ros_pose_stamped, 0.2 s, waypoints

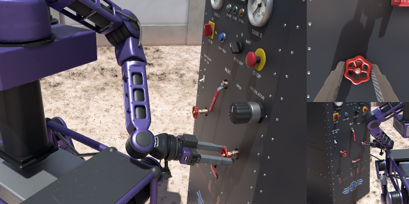R 420 311 569, 70 67 -22, -68 73 4, 46. Camera 653 -389 1056, -51 75 -42, 82 57 3
pose: {position: {x: 0.4202, y: 0.3105, z: 0.5689}, orientation: {x: -0.274, y: 0.732, z: 0.245, w: 0.573}}
gripper: {position: 0.0460}

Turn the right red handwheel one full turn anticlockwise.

pose: {position: {x: 0.4206, y: 0.3099, z: 0.5688}, orientation: {x: -0.290, y: 0.725, z: 0.236, w: 0.578}}
gripper: {position: 0.0738}
